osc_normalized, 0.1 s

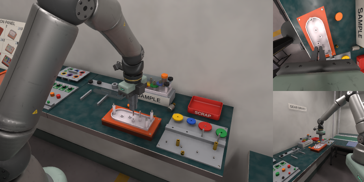R 330 -347 98, 0 0 -100, 64 -76 0, 5. Base. Camera -342 -247 601, 83 -14 -54, -16 -99 0

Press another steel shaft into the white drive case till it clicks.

[0.000, 0.000, 0.000, 0.000, 0.000, 0.000, 1.00, 0.000, 0.000, 0.000]
